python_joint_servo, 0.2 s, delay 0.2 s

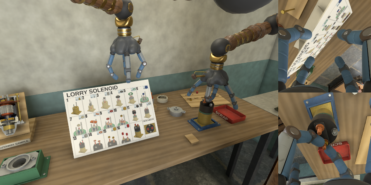R joints 34 77 -115 132 -117 81 -18, 407 -46 148, 0 0 -100, 51 -86 0, 9, tips 0 -14 162, 122 0 174, -2 15 162, -122 0 174. L joints 78 98 -99 129 -90 78 -49, 505 384 319, 0 0 -100, -17 -99 0, 83, tips 0 51 179, 52 0 179, 0 -51 178, -52 0 179. Torso joints 456. Base. Camera -191 553 569, 86 -28 -43, -32 -95 -3
right.servo_j([0.593, 1.338, -2.006, 2.301, -2.037, 1.418, -0.313])
right.gripper.move(0.009)
right.move_thumb(0.000, -0.014, 0.162)
right.move_index(0.122, 0.000, 0.174)
right.move_middle(-0.002, 0.015, 0.162)
right.move_ring(-0.122, 0.000, 0.174)
left.servo_j([1.367, 1.706, -1.725, 2.259, -1.567, 1.366, -0.857])
left.gripper.move(0.083)
left.move_thumb(0.000, 0.051, 0.179)
left.move_index(0.052, 0.000, 0.179)
left.move_middle(0.000, -0.051, 0.178)
left.move_ring(-0.052, 0.000, 0.179)
torso.move(0.456)
base.move(0.000, 0.000, 0.000)

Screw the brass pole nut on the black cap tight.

right.servo_j([0.535, 1.448, -2.065, 2.303, -2.006, 1.299, -0.882])
right.gripper.move(0.015)
right.move_thumb(0.000, -0.018, 0.162)
right.move_index(0.128, 0.000, 0.170)
right.move_middle(-0.003, 0.018, 0.163)
right.move_ring(-0.129, 0.000, 0.171)
left.servo_j([1.367, 1.705, -1.726, 2.258, -1.569, 1.366, -0.857])
left.move_index(0.051, 0.000, 0.179)
